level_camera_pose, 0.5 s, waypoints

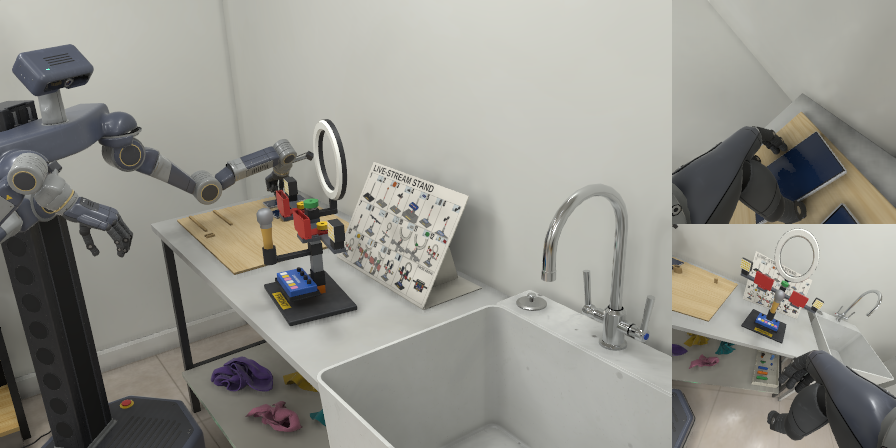R -544 556 1403, -3 98 17, 98 0 18, 40, tips 15 19 125, 21 75 125, 4 74 125, -13 75 121, -28 77 110. L -253 805 2401, 0 100 1, 40 1 -92, 76, tips 15 -1 124, 23 -90 125, 6 -94 125, -10 -41 66, -22 -39 60. Base. Camera 828, -3 36 93, 100 8 0
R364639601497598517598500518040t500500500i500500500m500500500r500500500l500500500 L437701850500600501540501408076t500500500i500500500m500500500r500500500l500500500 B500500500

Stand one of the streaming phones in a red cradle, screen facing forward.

Ri500500501r500501500 L437702850500600500540500408067t500498500i500504500m500510500
